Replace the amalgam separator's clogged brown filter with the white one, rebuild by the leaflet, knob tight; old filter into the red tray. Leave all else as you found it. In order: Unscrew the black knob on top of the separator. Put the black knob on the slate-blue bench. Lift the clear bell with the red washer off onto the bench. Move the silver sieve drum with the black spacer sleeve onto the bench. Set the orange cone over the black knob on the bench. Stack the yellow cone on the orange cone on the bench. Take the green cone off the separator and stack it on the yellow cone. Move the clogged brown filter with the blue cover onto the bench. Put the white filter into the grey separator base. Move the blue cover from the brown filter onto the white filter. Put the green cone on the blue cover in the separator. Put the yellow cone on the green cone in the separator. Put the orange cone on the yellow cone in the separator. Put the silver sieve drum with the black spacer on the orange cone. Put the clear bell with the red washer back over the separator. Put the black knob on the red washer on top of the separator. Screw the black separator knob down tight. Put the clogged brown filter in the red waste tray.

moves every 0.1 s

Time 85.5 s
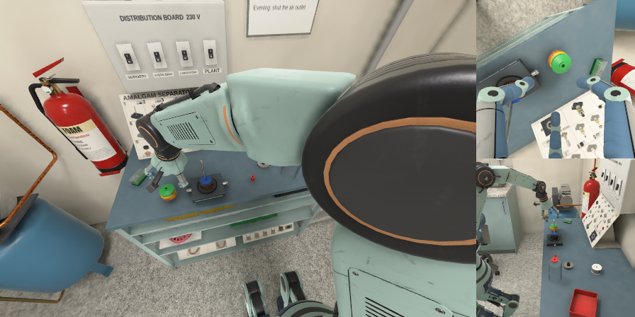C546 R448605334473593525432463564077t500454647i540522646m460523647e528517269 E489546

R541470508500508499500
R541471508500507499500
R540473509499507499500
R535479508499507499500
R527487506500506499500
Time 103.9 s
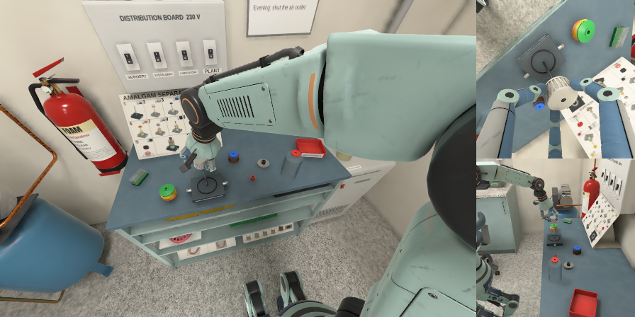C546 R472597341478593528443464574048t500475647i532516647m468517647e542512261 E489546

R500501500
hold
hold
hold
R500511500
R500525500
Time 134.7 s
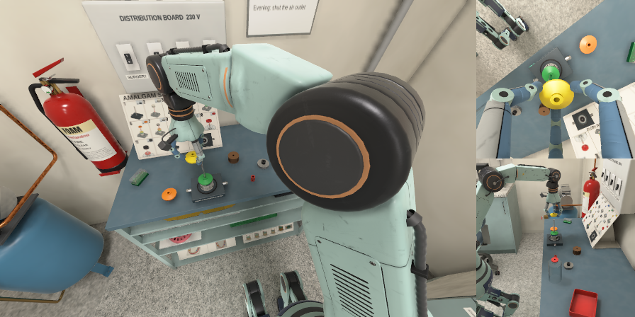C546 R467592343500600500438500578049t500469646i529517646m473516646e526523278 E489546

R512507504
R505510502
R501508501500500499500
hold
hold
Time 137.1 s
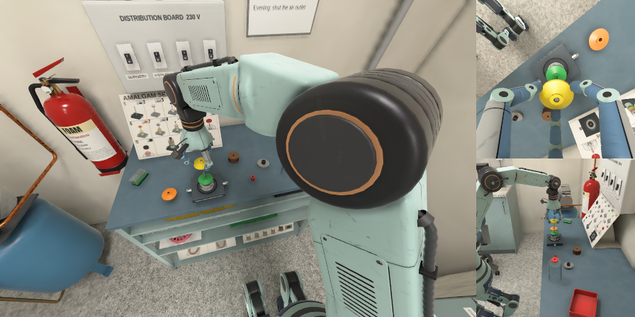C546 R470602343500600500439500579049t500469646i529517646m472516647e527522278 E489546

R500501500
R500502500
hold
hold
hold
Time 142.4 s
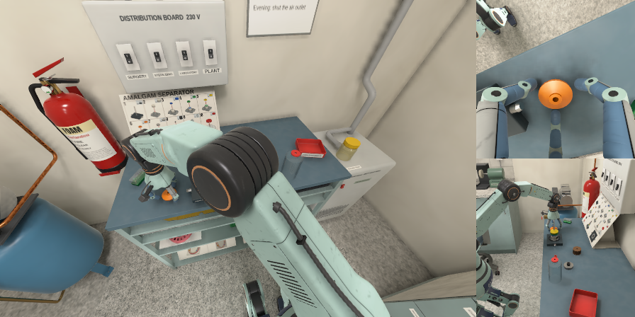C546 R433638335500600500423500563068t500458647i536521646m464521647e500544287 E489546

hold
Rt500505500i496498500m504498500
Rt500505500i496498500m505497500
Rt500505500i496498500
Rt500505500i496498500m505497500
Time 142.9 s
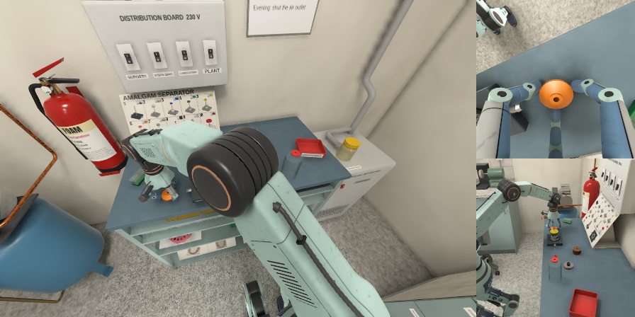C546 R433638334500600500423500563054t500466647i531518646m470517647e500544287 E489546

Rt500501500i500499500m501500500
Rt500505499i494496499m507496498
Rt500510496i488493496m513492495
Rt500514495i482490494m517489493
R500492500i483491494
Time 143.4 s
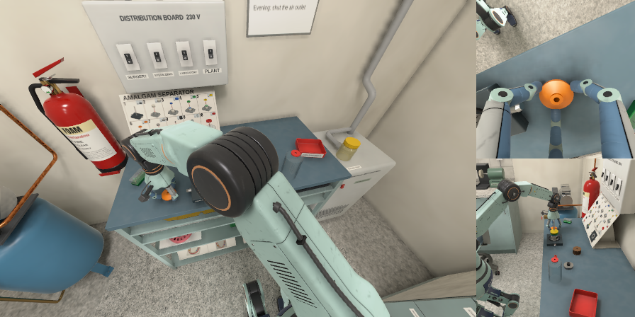C546 R433637334500600500423500563050t500468646i530517646m472517646e500544287 E489546

R500476500m516490494
R503461500
R508452501
R517451504500502499500
R527454507500506499500
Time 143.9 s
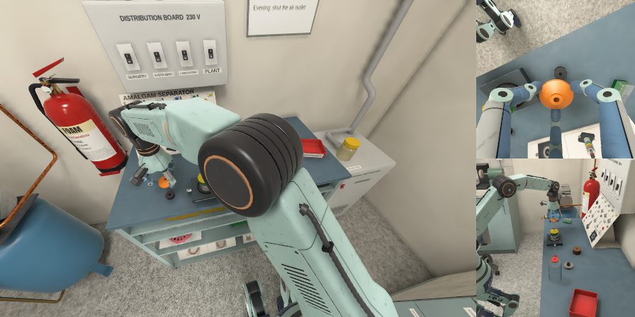C546 R438615336500600501424499565050t500468646i529517646m472517646e506537283 E489546

R535460509500508500500
R540463510499508500500
R542465510499507500500
R542466511500507499500
R539470510500507499500
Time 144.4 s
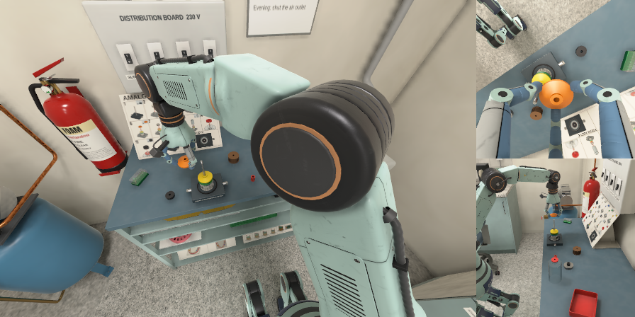C546 R460595341499600501434499575050t500468646i529517646m472516646e521525279 E489546

R532477508500506499500
R524489506500505499500
R514506504
R506516502
R502514501
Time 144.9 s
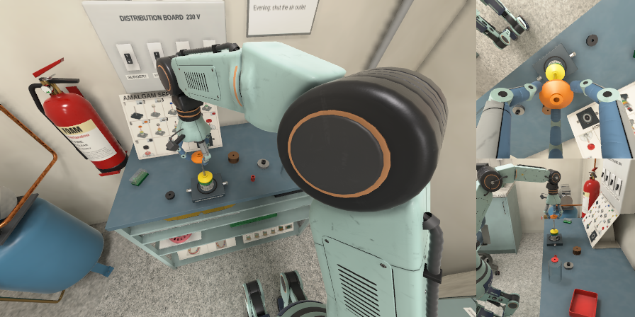C546 R470594344500600500439500579050t500468646i529517646m472516646e527522278 E489546

R500508500
hold
hold
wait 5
R501501500
R502503500
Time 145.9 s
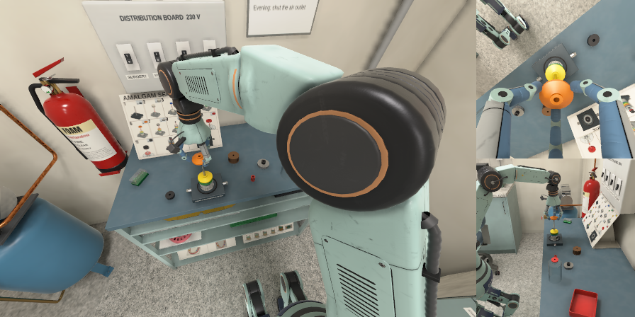C546 R470596344500600501439500579050t500468646i529517646m472516646e527522278 E489546

R502505500
R501505500
R500505500
R500505500
R500504500
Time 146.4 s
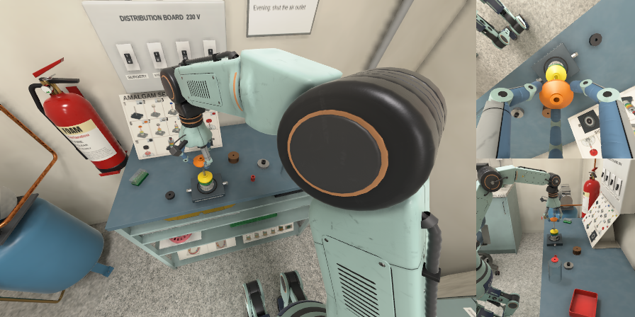C546 R470599344500600501439500579050t500468646i529517646m472516646e527522278 E489546

R500504500
R500505500
R500505500
R500504500
R500503500
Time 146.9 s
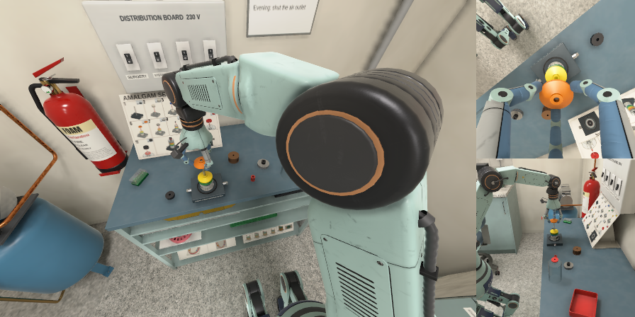C546 R470601344500600501439500579050t500468646i529517646m472516646e527522278 E489546

hold
R500501500
R500502500
hold
R500501500
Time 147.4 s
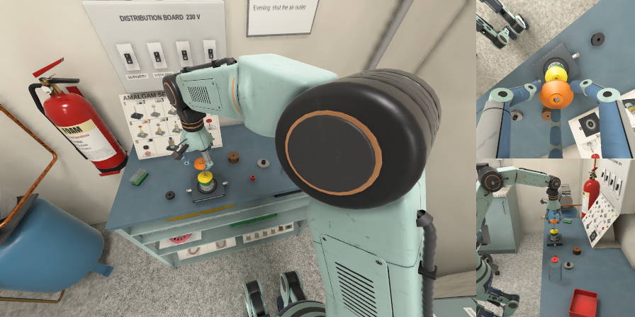C546 R470602344500600500439500579050t500468646i529517646m472516646e527522278 E489546

hold
hold
R500514500
R500528500i483492493m515489494
R500532500
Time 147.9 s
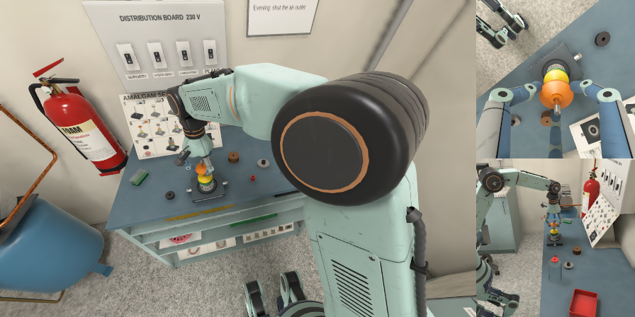C546 R470610344500600500439500579050t500468646i529517646m472516646e526523279 E489546

R500528500
R500521500
R500513500
R500505500
R500501500
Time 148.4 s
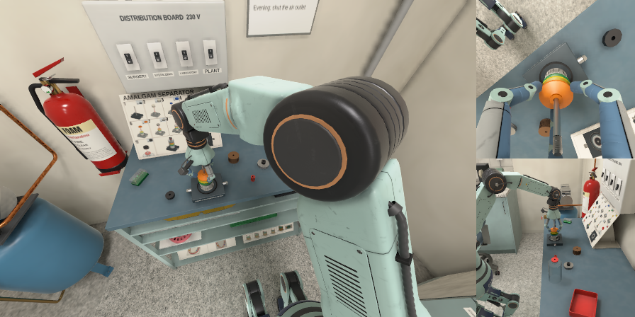C546 R470618343500600500439500579050t500468646i529518646m471516646e524525281 E489546

Ri485491494m516491494
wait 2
Rt500509498i489494497m511493497
Rt500503499i496498499m503498499
Rt500499500i501501500m499500500
R500498500t500497500i503502500m497501500
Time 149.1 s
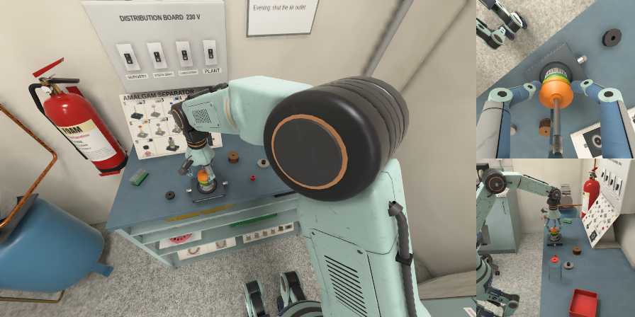C546 R470618344500600500439500579053t500466646i530518646m470517647e524525281 E489546

R500489500t500494500i504502500m495503500
R500477500t500490500i508504500m492505500
R500464499t500493500i505502501m494504500
R501456500m497502500
R505454502
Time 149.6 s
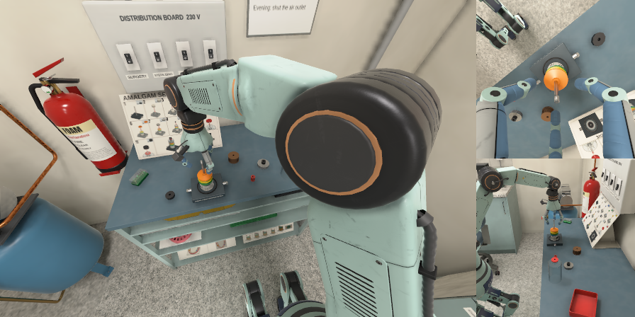C546 R471601344500600501439499579069t500457646i537521647m463521647e527522278 E489546

R511460506499501500500
R521476512499505500500
R531494517500509500500
R537509520500510500500
R539518521500510499500
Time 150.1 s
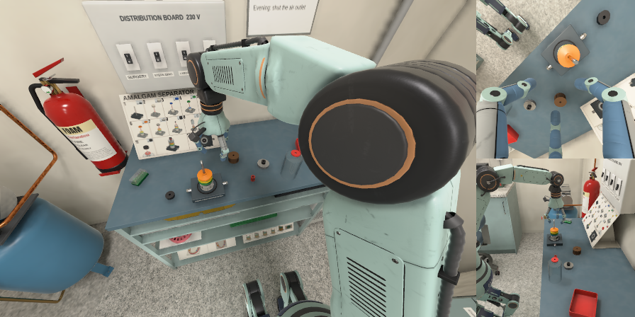C546 R486595352500600500449500586069t500457646i537521647m463521647e532521278 E489546

R539523522500509499500
R539524523500509500500
R540524523500510500500
R540523522500510499500
R540523521501509499500
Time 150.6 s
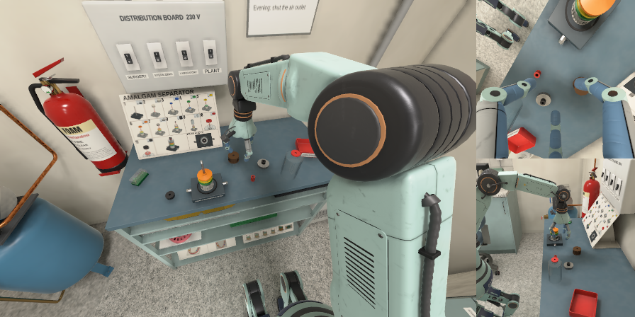C546 R508608364500600499466501594069t500457646i537521647m463521647e537523284 E489546

R539523522501509500500
R540524522500510500500
R539524522500510499500
R534523520501509499500
R528522516501508500500
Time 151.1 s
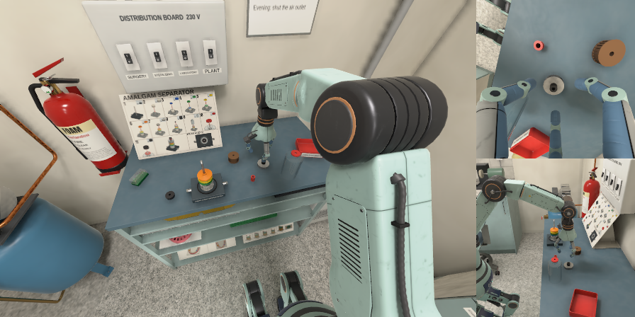C546 R528621375500600500483500599069t500457646i537521647m463521647e542528293 E489546

R519521510
R510520505
R503516502
R501510500
R500504500
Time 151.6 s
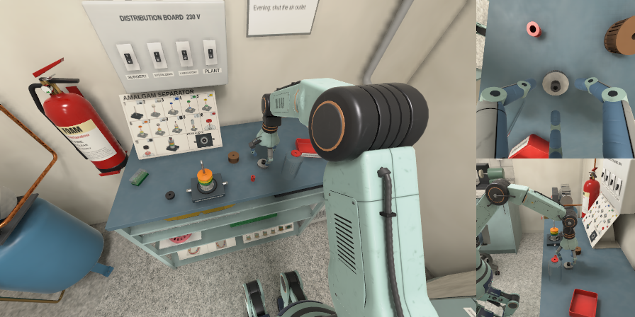C546 R532629377500600500485500599069t500457646i537521647m463521647e544532297 E489546

hold
hold
R500500500
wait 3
R500510500
R500519501500501499500
R500521501
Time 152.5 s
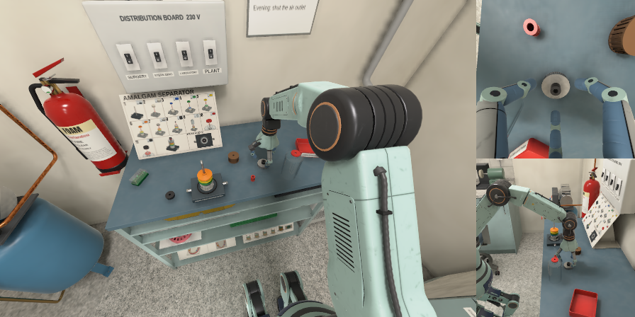C546 R532633377500600500485500599069t500457646i537521647m463521647e543533299 E489546

R500518500
R500512500
R500508500
R500504500
hold
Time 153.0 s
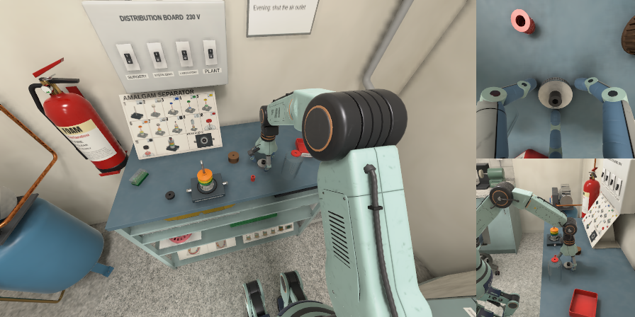C546 R532639377500600500486500599069t500457646i537521647m463521647e543535301 E489546

R500500500
hold
Rt500505500i495497500m504498500
hold
Rt500505500i495497500m504498500
Rt500505500i495497500m504498500
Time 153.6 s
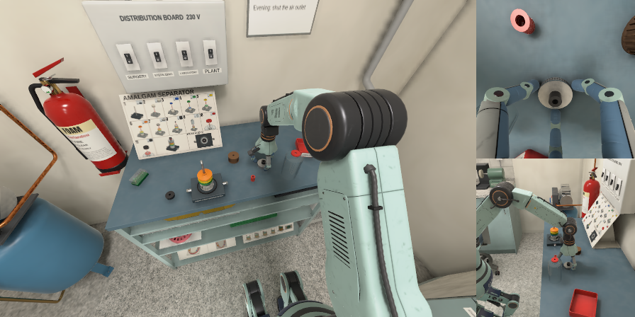C546 R532639377500600500486500599059t500463647i532518647m467519647e543535301 E489546

Rt500505500i495497500m504498500
Rt500505500i495497500m504498500
Rt500502500i495497500m504498500
Rt500499500i500500499m501499500
Rt500505498i493496497m506496498
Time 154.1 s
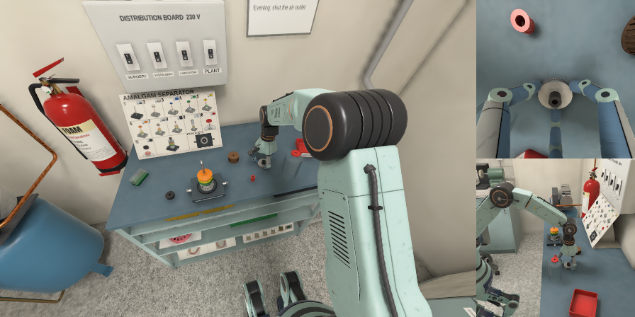C546 R532639377500600500486500599053t500465647i529517647m470517647e543535301 E489546

Rt500511497i487492495m512493496
Rt500515495i482490493m517490493
R500496500t500514496m517491494
R499490499
R495479497
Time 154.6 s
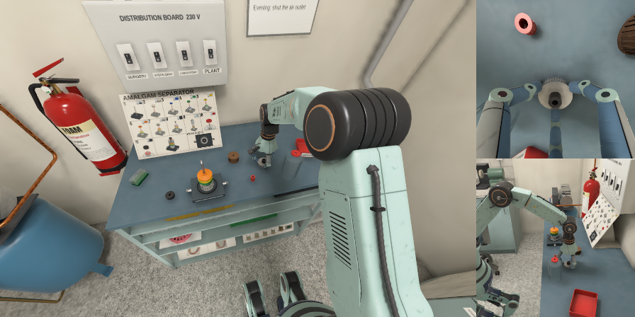C546 R532636377500600500486500599049t500468646i527516646m471517646e543534300 E489546

R489470494500499500500i483490494
R479468488499495500500
R470471483499492500500
R464472480500490500500
R460470478500490501500
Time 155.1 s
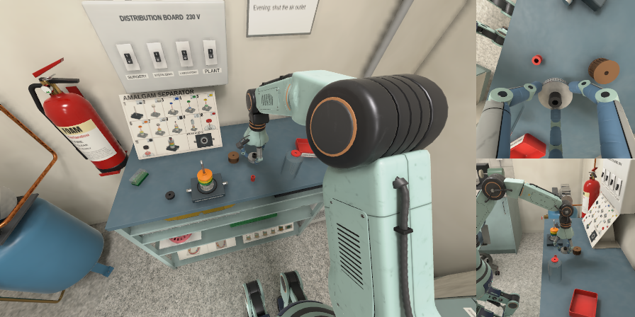C546 R517620369501600500473500596049t500468646i527516646m471517646e540527291 E489546

R459469477499490501500
R460470478499491500500
R459470478500491500500
R459470478500490500500
R459470477499490500500
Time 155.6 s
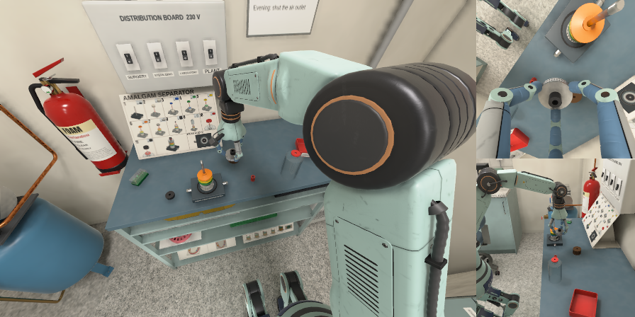C546 R494603357501600500456500590049t500468646i527516646m471517646e535522282 E489546

R460470478499491501500
R460470478499491501500
R461471479500490500500
R466477481500491500500
R472485484499493501500
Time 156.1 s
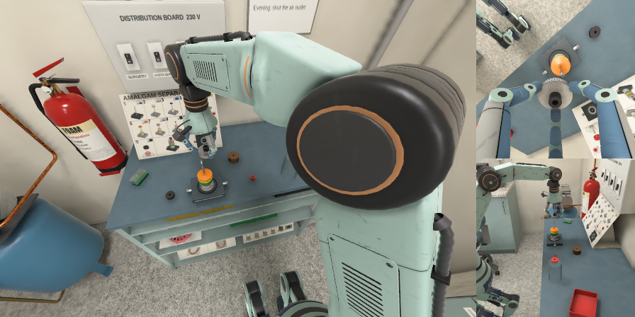C546 R474588346501600500442500581049t500468646i527516646m471517646e529521278 E489546

R483501491499496501500
R491514496
R496516498
R499510499
R500505500
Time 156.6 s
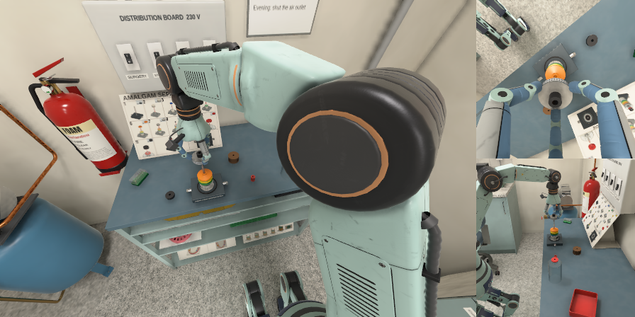C546 R470593343500600500440500580049t500468646i527516646m471517646e527522278 E489546

hold
hold
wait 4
R500501500i484489493m516490494
R500503500
R500505499
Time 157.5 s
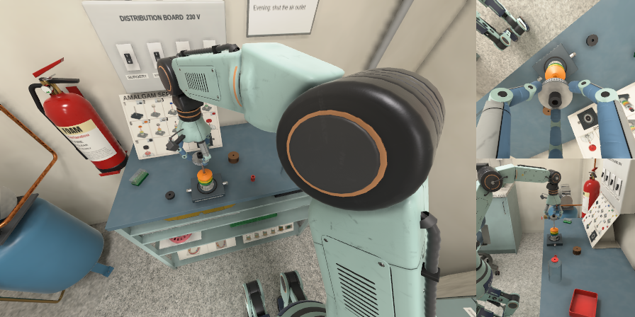C546 R470595344500600500440500580049t500468646i528515646m471517646e527522278 E489546

R500505500
R500504500
R501504500
R500504500
R500504500
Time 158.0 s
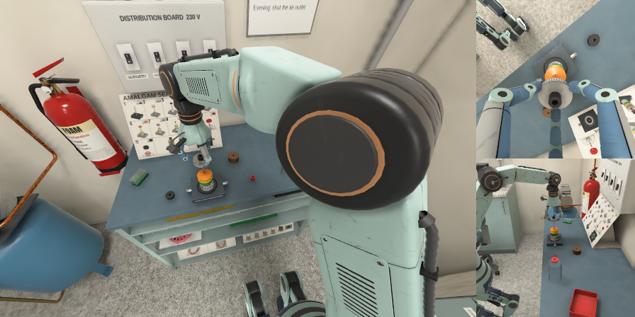C546 R470597343500600500440500580049t500468646i528515646m471517646e527522278 E489546

R500505500
R500505500
R500504500
R500502500
R500502500
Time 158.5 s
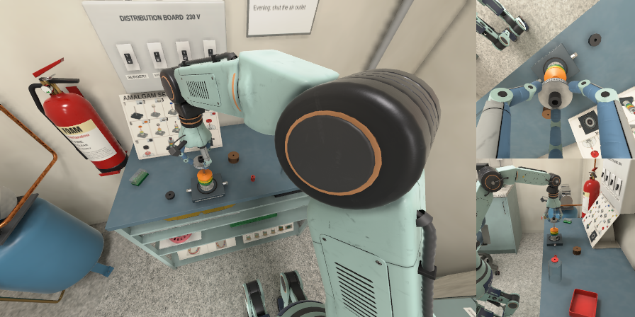C546 R470599344500600500440500580049t500468646i528515646m471517646e527522278 E489546

hold
R500501500
R500502500
hold
hold
hold
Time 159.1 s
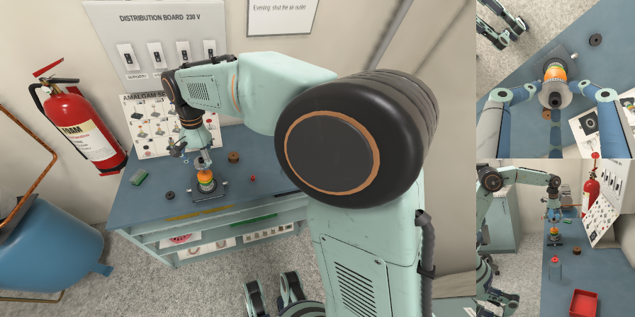C546 R470600343500600500440500580049t500468646i528515646m471517646e527522278 E489546

R500511500
R500522500
R500525500
R500521500
R500515500
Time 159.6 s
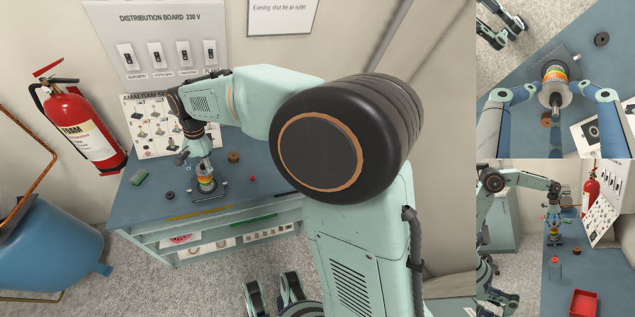C546 R470610343500600500440500580049t500468646i528515646m471517646e525524280 E489546

R500509500i483490494m515489495
R500504499
R500501500
R500500500
hold
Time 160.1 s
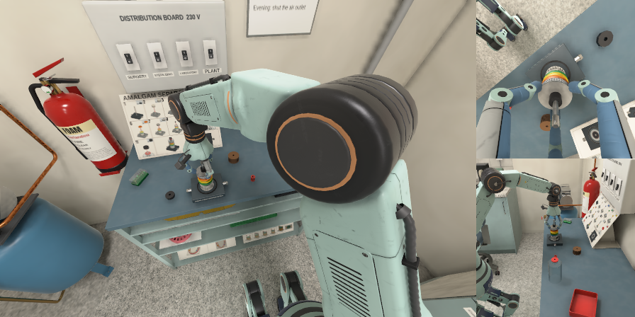C546 R470612343500600500440500580049t500467646i527516647m471516646e525524280 E489546

Rt500510497i488492496m512493496
Rt500503499i496497499m504497499
R500500500500499500500t500499500i501500500m499500500
Rt500497500i502502500m497501500
R500499500500500500500t500495500i504502500m496502500
R500494500t500483500i516509499m486509500
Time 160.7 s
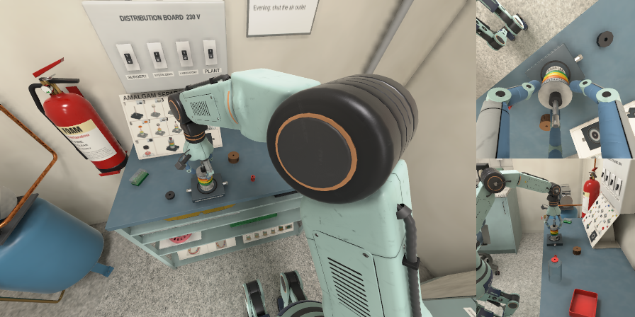C546 R470612343500600500439500579055t500464646i530517647m468517647e525524280 E489546

R500487500t500485500
R500479500t500490500i510506500m491506500
R501473500
R506465501
R513463502500501500500
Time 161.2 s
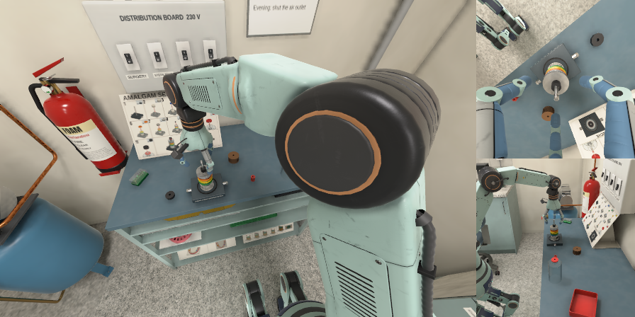C546 R471599344500600500439500579085t500449647i544525647m456525647e527522278 E489546

R524472505500505500500
R534483508500509499500
R543494510500511499500
R547500511500511500500
R550502511500511500500
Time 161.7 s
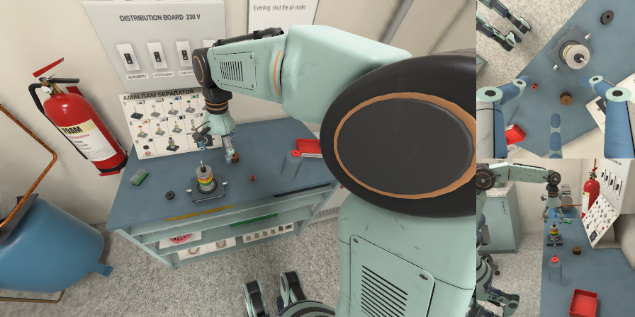C546 R490591348500600500452500588085t500449647i544525647m456525647e536517274 E489546

R551503511500512499500
R551504511500512499500
R551503511500511499500
R551503511500511499500
R551503512500512499500
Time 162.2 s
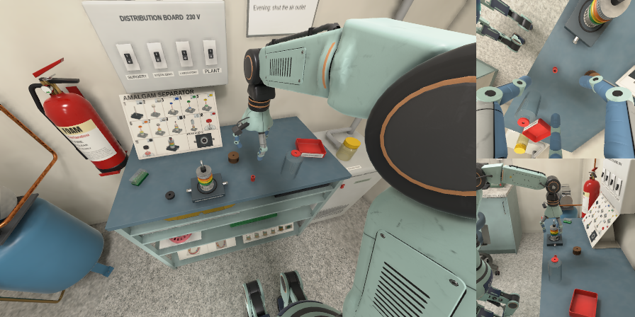C546 R519593354500600500473500596085t500449647i544525647m456525647e544515271 E489546

R551502512500512499500
R551503512500511499500
R551503512500511499500
R551503511500512499500
R544504510501511499500
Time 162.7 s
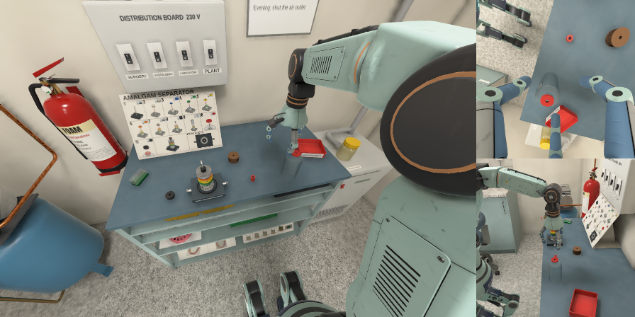C546 R547594360500600499495501600085t500449647i544525647m456525647e550516274 E489546

R536507508501510499500
R524512506500506499500
R514516504
R506515502
R502510500
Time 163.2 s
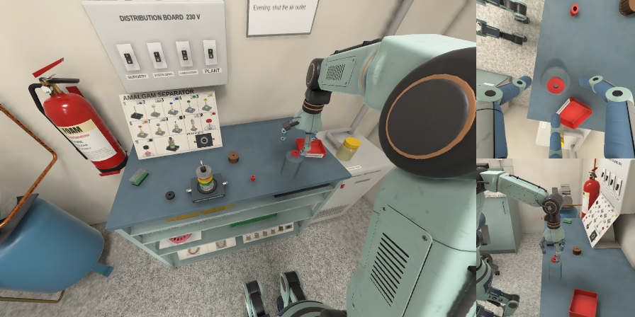C546 R559601363500600499504501600085t500449647i544525647m456525647e552518278 E489546

R500504499
hold
hold
hold
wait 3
R500514501
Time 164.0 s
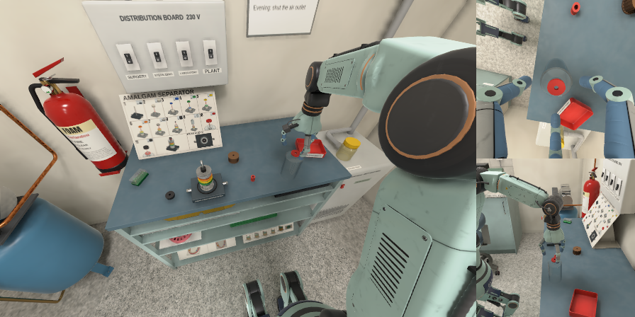C546 R559602363501600500504500600085t500449647i544525647m456525647e552518278 E489546

R500527502500501501500
R500530502
R500526500
R500519500501500500500
R500512500
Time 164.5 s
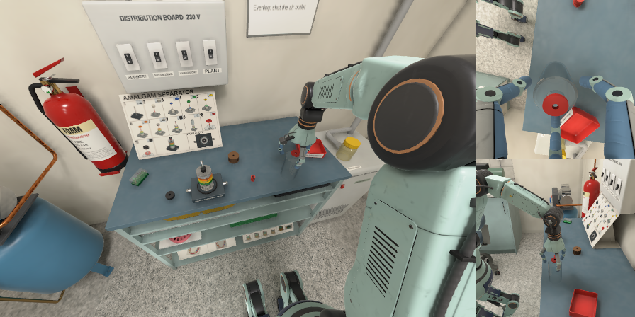C546 R559615363500600500505500600085t500449647i544525647m456525647e553520282 E489546

R500505500
hold
hold
R500500500t500505500i496498500m504498500
hold
Rt500505500i496498500m504498500
